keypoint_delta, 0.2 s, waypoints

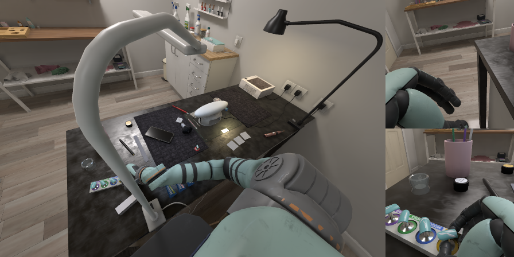R -236 568 198, -63 70 -32, -46 0 89, 0, tips 14 29 90, 16 46 92, 5 36 58. L -457 461 -25, 37 82 44, 76 0 -64, 17, tips 13 -24 104, 20 -54 105, 6 -54 106. Base. Head -40 41. Camera 578, 8 74 67, 99 -11 0

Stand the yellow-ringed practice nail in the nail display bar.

R500500500502501496498501504t500497500i500503500m500500501 L500500500503500497497500503t500500500m500499499 B500500500 E501500
